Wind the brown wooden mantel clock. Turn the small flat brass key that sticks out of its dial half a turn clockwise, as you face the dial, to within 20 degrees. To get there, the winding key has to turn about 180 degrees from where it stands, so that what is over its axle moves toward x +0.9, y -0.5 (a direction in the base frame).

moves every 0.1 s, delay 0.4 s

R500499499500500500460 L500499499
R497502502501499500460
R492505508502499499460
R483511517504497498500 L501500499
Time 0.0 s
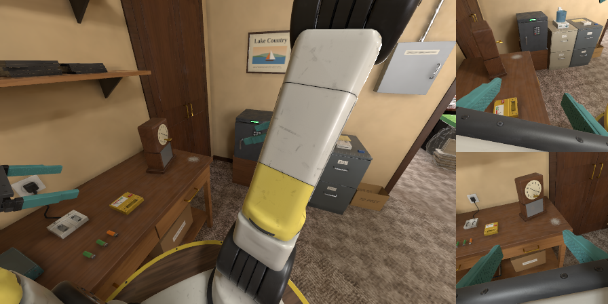C529 R524563393424546545547491588110e534486300 L386574335543547577577525442110e420487254

R474516527507495497461
R468520534509494497500
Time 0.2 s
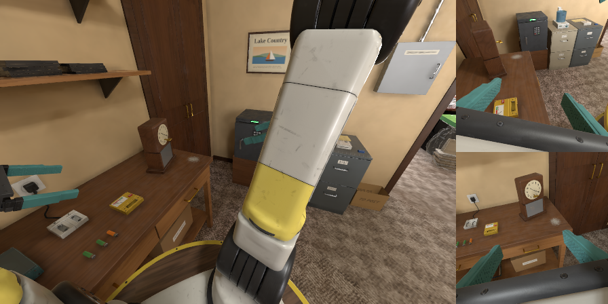C529 R523563394424546545546490588110e535486300 L386574335543547577577525442110e420487254

R466521536509494497500
R465521536510494497500
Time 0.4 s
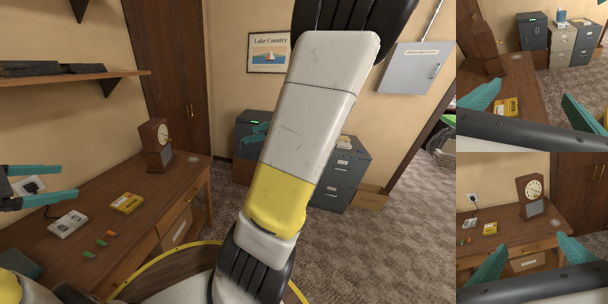C529 R520566398423546545544487589070e536487303 L386574335543547577577525442110e420487254

R464521535511494497500
R464521535511493498500
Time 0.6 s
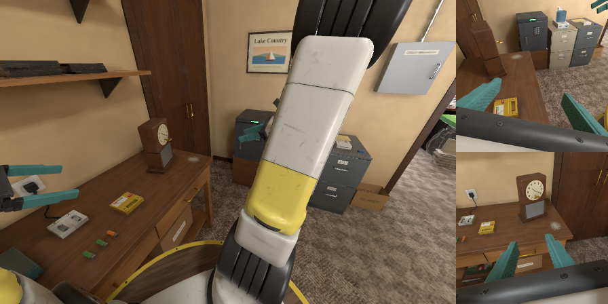C529 R513570405422545544539481590050e538488310 L386574335543547577577525442110e420487255

R464520536512493498500
R463520536512493498500
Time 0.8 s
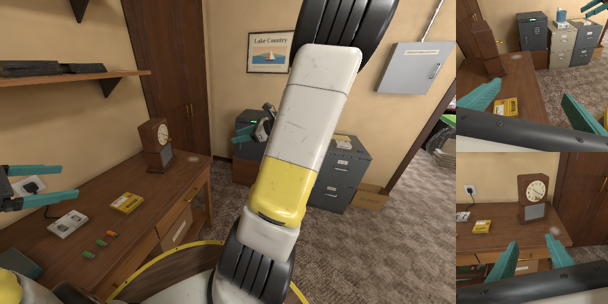C529 R505575413421543543534474590050e539491318 L386574335543548577577525442110e420487254

R462519535513493498500
R462519534514492498500
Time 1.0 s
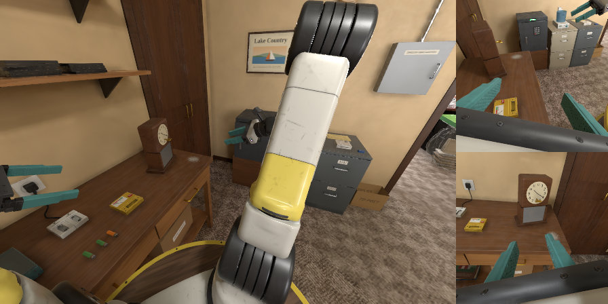C529 R496580421419541542528466590050e541495327 L386574335543547577577525442110e420486254

R462519534514492498500
R461519534515492499500
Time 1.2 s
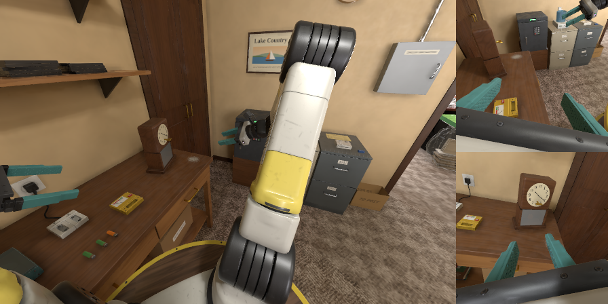C529 R488585429417539540523458588050e541500336 L386574335543548577577525442110e420486254

R460518533516492499500
R460517532517491500500
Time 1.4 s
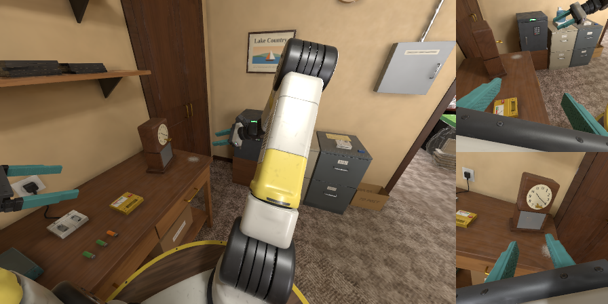C529 R479589437415536538516448584050e541506345 L386574335543548577577525442110e420486254

R458516532518491500500
R458516531520491500500
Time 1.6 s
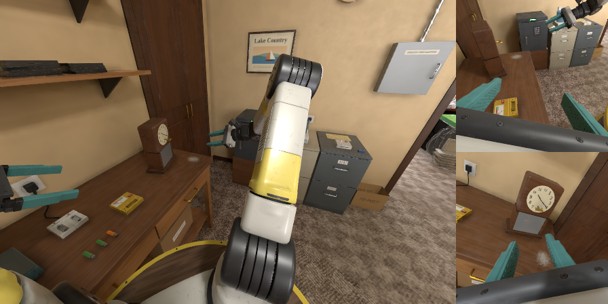C529 R471594445413533536510439579050e539513354 L386574335543548577577525442110e420486254

R456514529521491501500
R455512527523490502500
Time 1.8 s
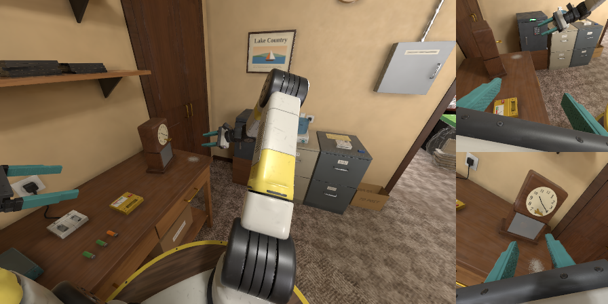C529 R462598452410529534504430571050e537522363 L386574335543548577577525442110e420486254

R453510526526490503500
R455508521527491504500
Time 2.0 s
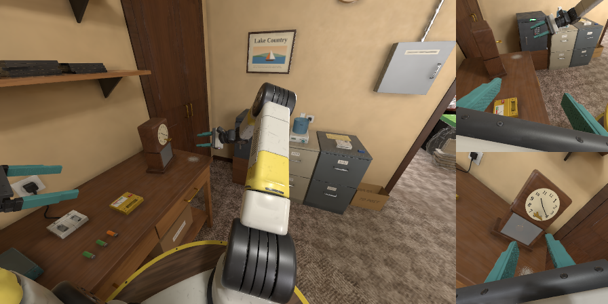C529 R452602459408524531499420561050e533532370 L386574335543548577577525442110e420486254

R459505515527491504500
R469501509523493504500
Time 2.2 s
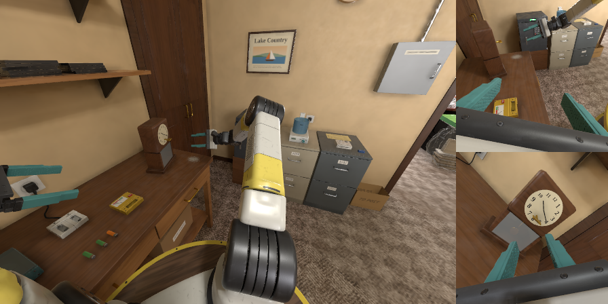C529 R442605465405518526496411546050e528543377 L386574335543548577577525442110e420486254

R480500504515496503500
R491498501508499502500
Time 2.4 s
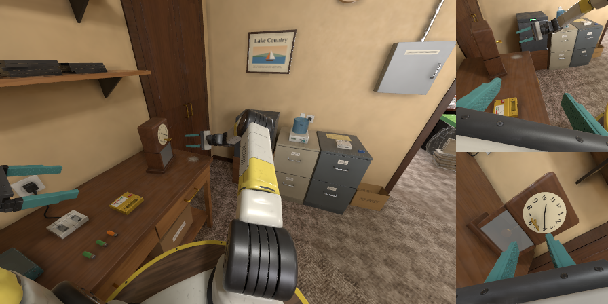C529 R432607470403510522496404527050e522556382 L386574335543548577577525442110e420486254

R497498499
hold
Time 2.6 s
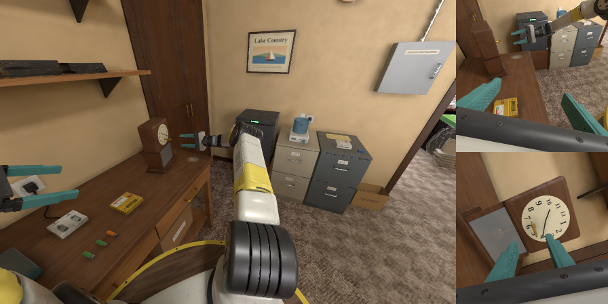C529 R424608472402504517497400509050e516567385 L386574335543548577577525442110e420486254

hold
hold
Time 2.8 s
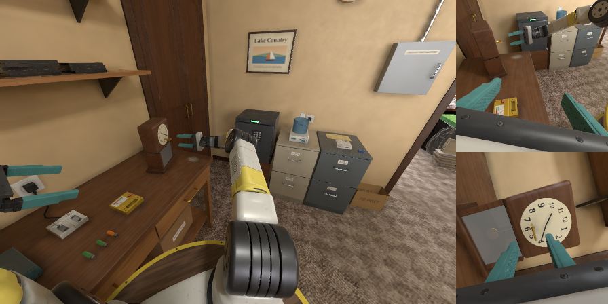C529 R421608473401502515499400503050e513571385 L386574334543547577577525442110e420486254

hold
hold
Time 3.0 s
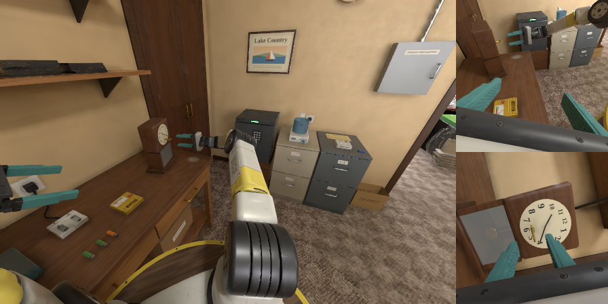C529 R421608473401501516499400502050e514571385 L386574334543547577577525442110e420486254

R501498499
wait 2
R500499498501499500472
R492498498501498501500
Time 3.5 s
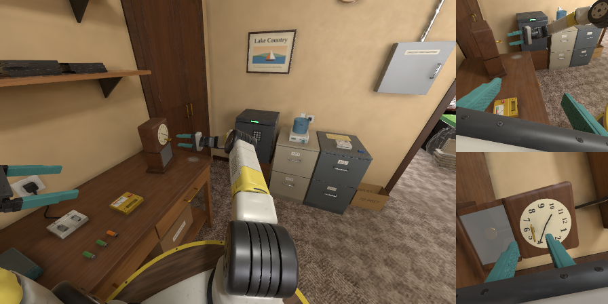C529 R422607473401501516499400502050e514571385 L386574334543547577577525442110e420486254

R483498499501497501500
R477498500
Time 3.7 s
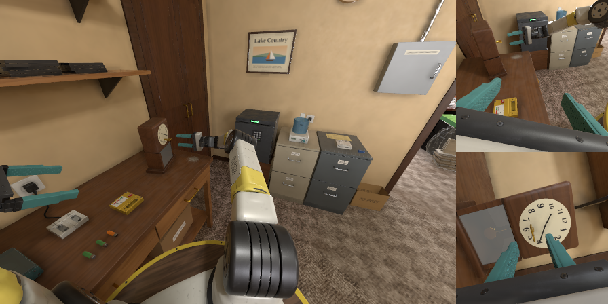C529 R422607473401501516499400502050e514571385 L386574334543547577577525442110e420486254

R476498501
R480498501
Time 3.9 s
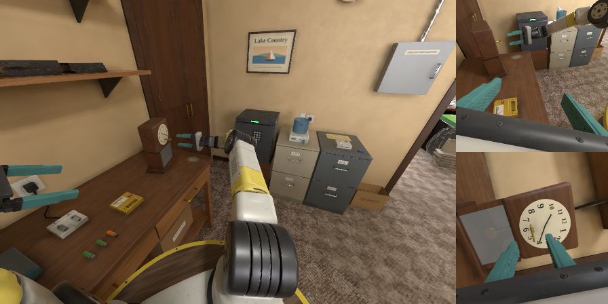C529 R420607473401501515499400502050e512573385 L386574334543548577577525442110e420486254

R486499501
R491499500
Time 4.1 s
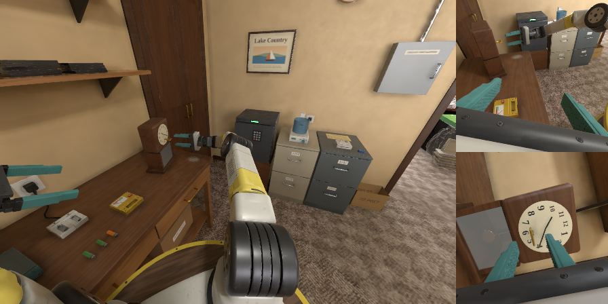C529 R415607473401501512500400501031e507577385 L386574335543548577577525442110e420486254

R494499499
hold
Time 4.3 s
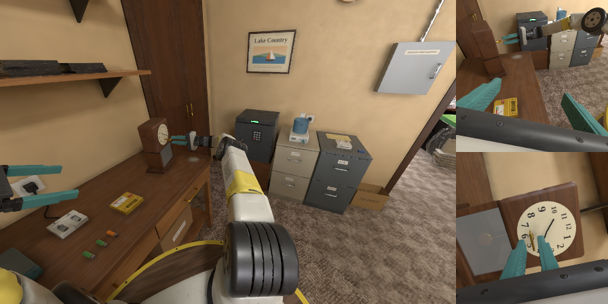C529 R410607474401501513500400501022e503580385 L386574334543547577577525442110e420486254

hold
R501498498500500500484
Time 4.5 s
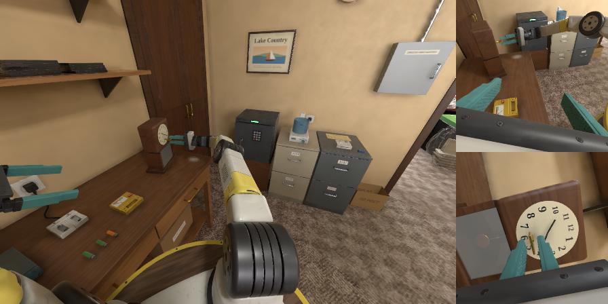C529 R408607474401501513500400501022e501582385 L386574334543547577577525442110e420486254

hold
R501499498
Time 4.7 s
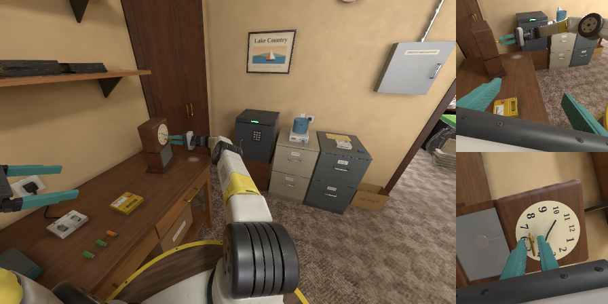C529 R407607474401501513500400501022e500583384 L386574334543547577577525442110e420486254

hold
hold
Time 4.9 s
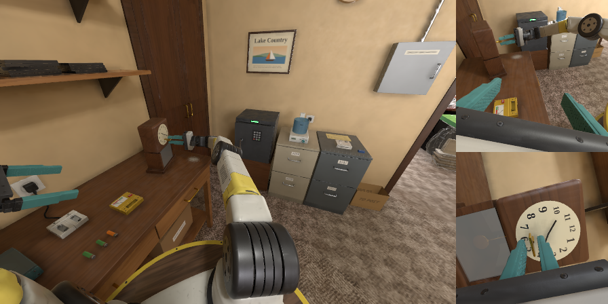C529 R407607475401501513500400501022e500583384 L386574334543547577577525442110e420486254

hold
hold
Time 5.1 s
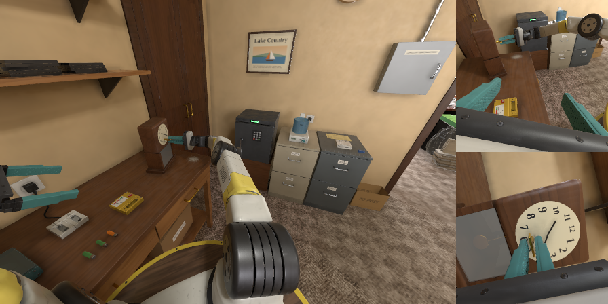C529 R407607475401501513500400501004e500583384 L386574334543547577577525442110e420486254

R501499498501500500496
R502499498
hold
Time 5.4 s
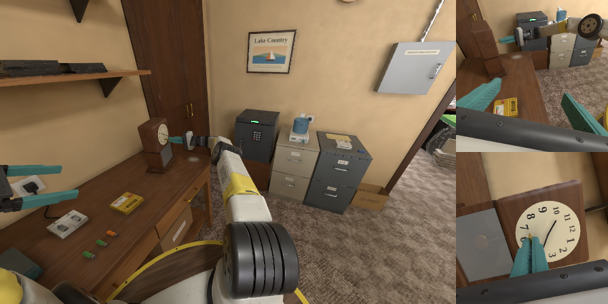C529 R407607475401500513500400501004e500583384 L386574334543547577577525442110e420486254

R502499498500500500509
hold
hold
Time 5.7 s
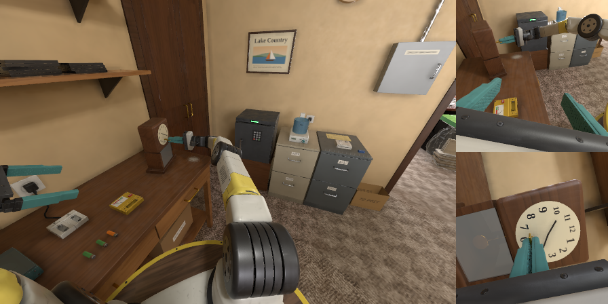C529 R407607475401500513500400500004e500583384 L386574335543547577577525442110e420486254

hold
hold
hold
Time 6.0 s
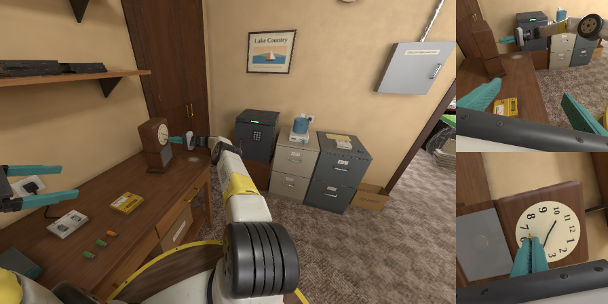C529 R407607475401500513500400500004e500583384 L386574334543547577577525442110e420486254

R502499498492501501500
R502499498483501502500
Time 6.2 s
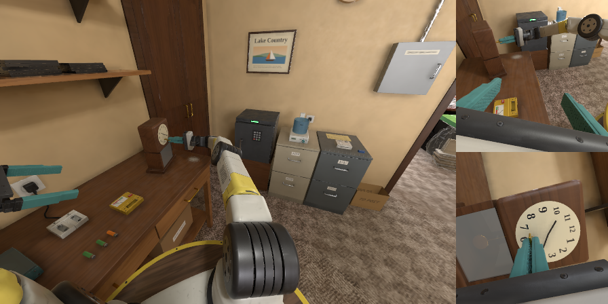C529 R407607475401500513500400500004e500583384 L386574334543547577577525442110e420486254

R502499498471500504500
R502499498460500506500
R502499498454500506500
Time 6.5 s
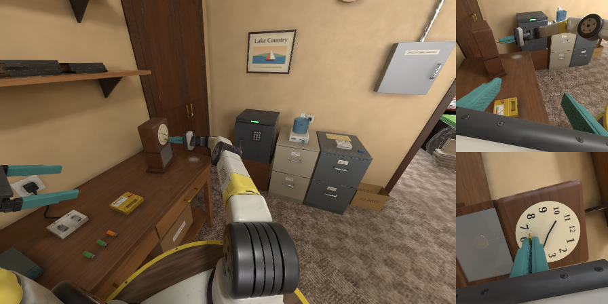C529 R407607475401500513500400502004e500582385 L386574334543547577577525442110e420486254

R502499498453500506500
R502499498453500507500
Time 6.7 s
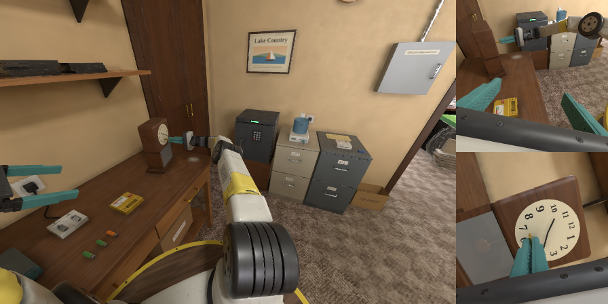C529 R407607475401500513502402518004e500582384 L386574334543547577577525442110e420486254

R502499497453500507500
R502499497453500507500
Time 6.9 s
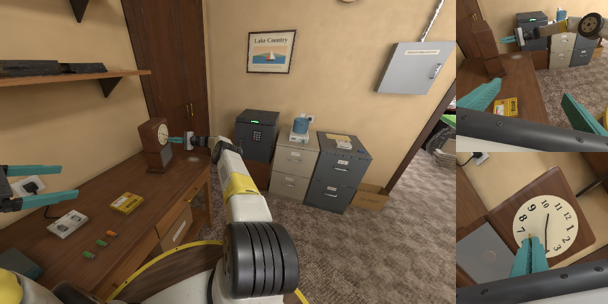C529 R407607475401500513506413550004e500582384 L386574334543547577577525442110e420486254

R502499497452500507500
R502499497452500506500
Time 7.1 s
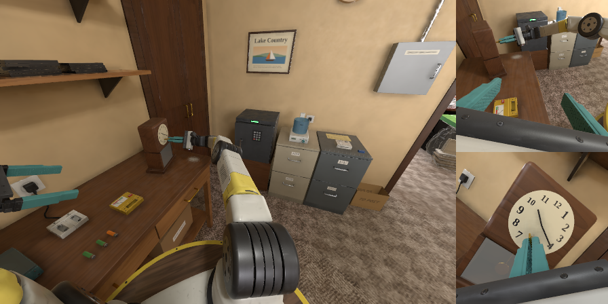C529 R407607475401501513509437577005e500582384 L386574334543547577577525442110e420486254

R501499497453500506500
R501499497453500507500
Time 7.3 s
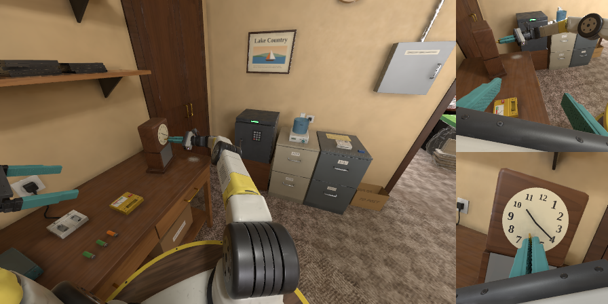C529 R407607475401501513512469594005e500582384 L386574334543547577577525442110e420486254

R501499497452500507500
R501499497452500506500
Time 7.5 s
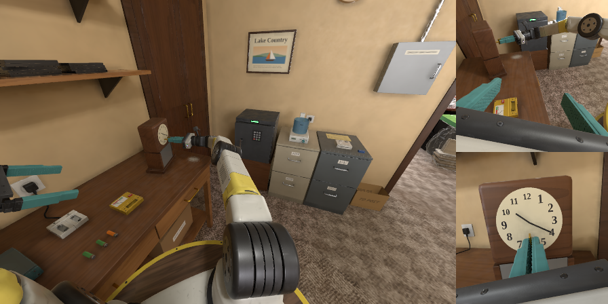C529 R407607475401500513513506599004e500582384 L386574334543547577577525442110e420486254

R501499497453500506500
R501499497454500506500
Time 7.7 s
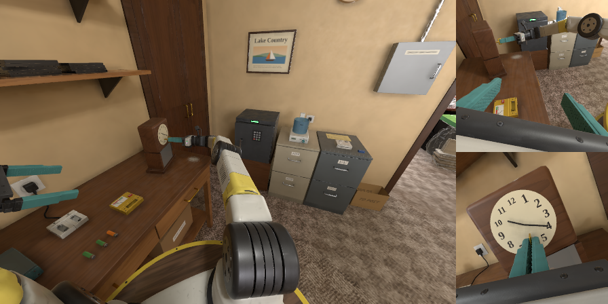C529 R407607475401500513512541591005e499583384 L387574334543547577577525442110e420486254

R501499497457500506500
R501499496468500504500
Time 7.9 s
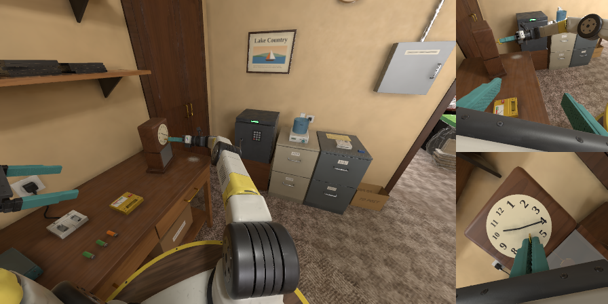C529 R407607475401500513509571570005e499583384 L386574334543547577577525442110e420486254

R501499496480500502500
R501499497490500501500
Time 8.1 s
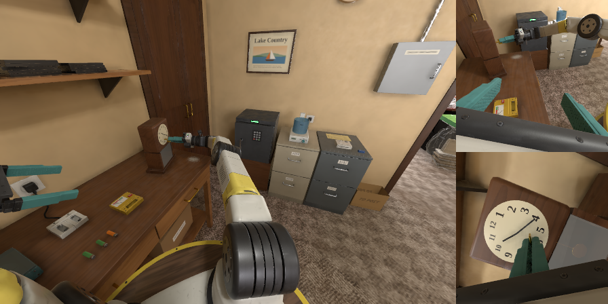C529 R407607475401500513505591540004e499583384 L386574334543547577577525442110e420486254

hold
hold
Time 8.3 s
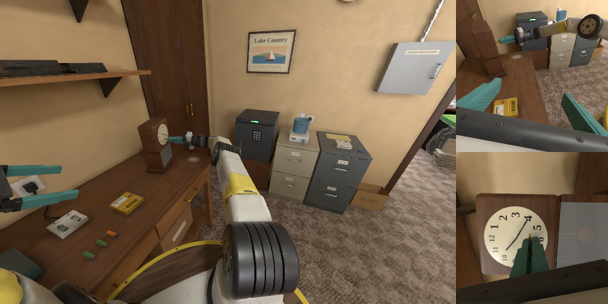C529 R407607475401500513501599511004e499582384 L386574334543547577577525442110e420486254

R501499497500499500515
hold
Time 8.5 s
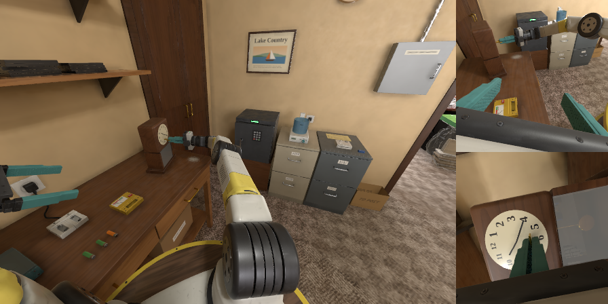C529 R407607475401500513500600499004e500582384 L386574334543547577577525442110e420486254

hold
hold
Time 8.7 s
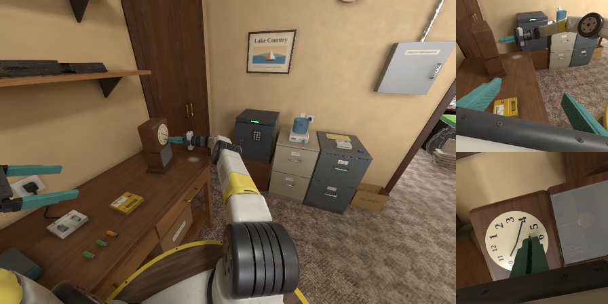C529 R407607475401500513500600498004e500582384 L386574334543547577577525442110e420486254

hold
hold
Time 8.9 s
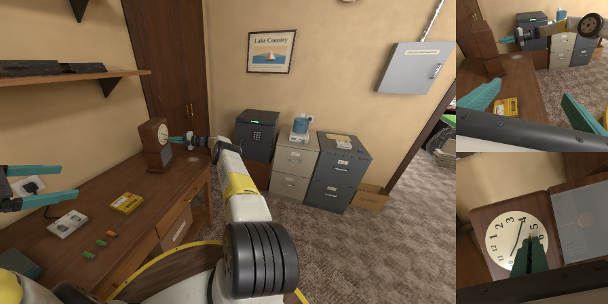C529 R407607475401500513500600497004e499583384 L386574334543547577577525442110e420486254

R502498497500500500540
R509498496500500500540
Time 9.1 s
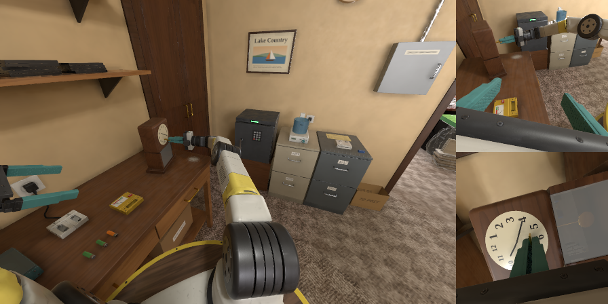C529 R407607475401500513500600497014e499583384 L386574334543547577577525442110e420486254

R518498496500501500540
R529499495500500500540e519481502
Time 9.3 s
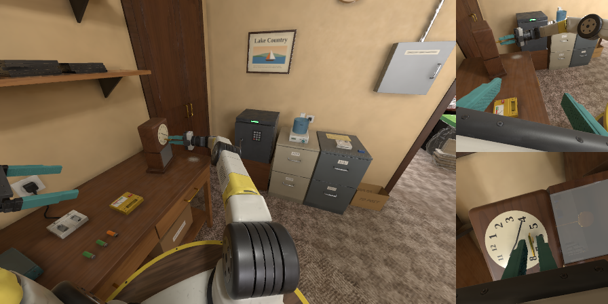C529 R407607475401500513500600497019e499583384 L386574334543547577577525442110e420486254

R536499493500500500540
R540499493500500500540
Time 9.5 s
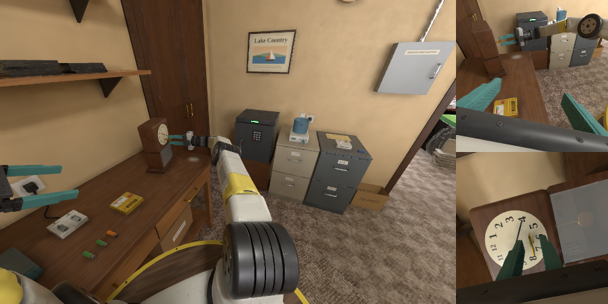C529 R408607474401500512500600497051e501580385 L386574334543547577577525442110e420486254

R539498493500499500534
R533499494
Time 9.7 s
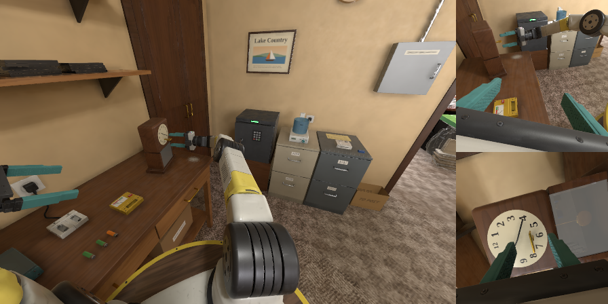C529 R413607474401500513500600497059e506575385 L387574334543547577577525442110e420486254

R525499495
R514499496
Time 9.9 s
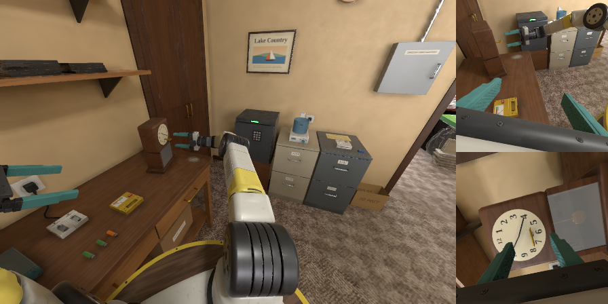C529 R421607472401500514500600497087e512570385 L386574334543547577577525442110e420486254

R505499498
hold
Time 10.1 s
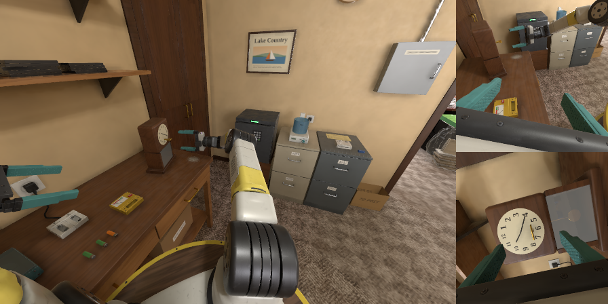C529 R429607471401500513500600497099e517568385 L386574334543547577577525442110e420486254

hold
hold
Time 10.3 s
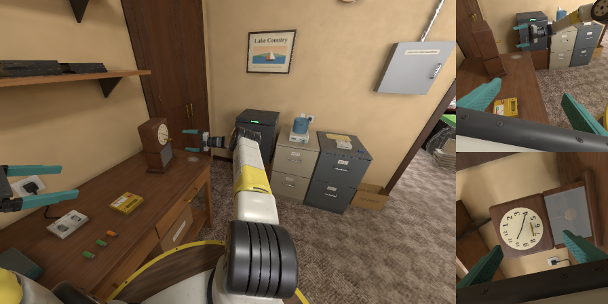C529 R434607471401500513500600497110e519567385 L386574334543547577577525442110e420486254

hold
hold
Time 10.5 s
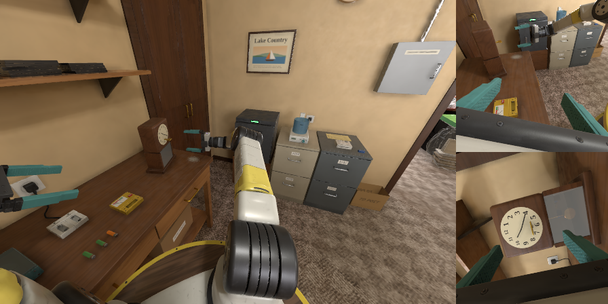C529 R435607471401500513500600497110e519567385 L386574335543547577577525442110e420486254

R500499499
R499499499
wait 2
R500499499
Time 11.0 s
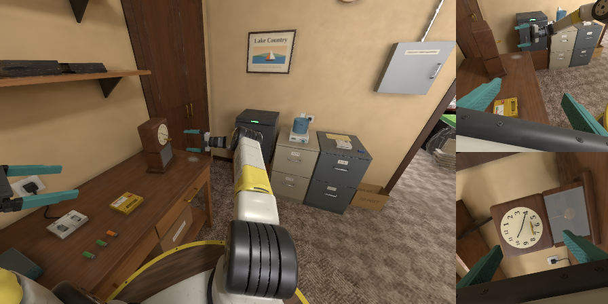C529 R434607471401500513500600497110e519567385 L386574334543548577577525442110e420486254

hold
hold
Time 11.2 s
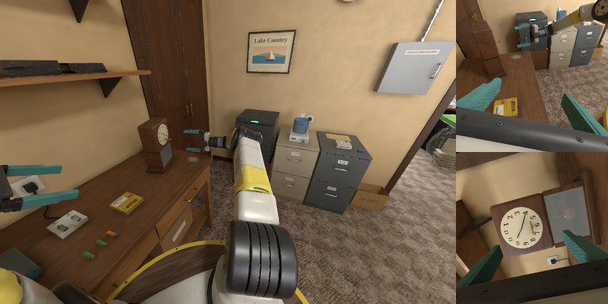C529 R434607471401500513500600497110e519567385 L386574334543548577577525442110e420486254

hold
hold
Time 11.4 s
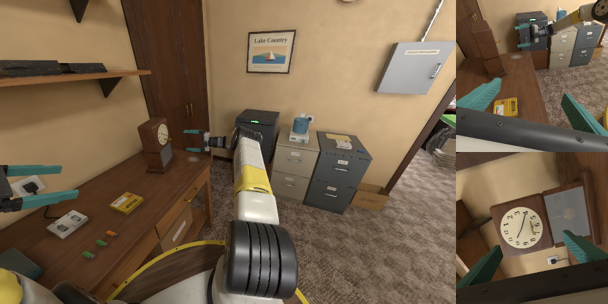C529 R434607471401500513500600497110e519567385 L386574334543548577577525442110e420486254

hold
hold
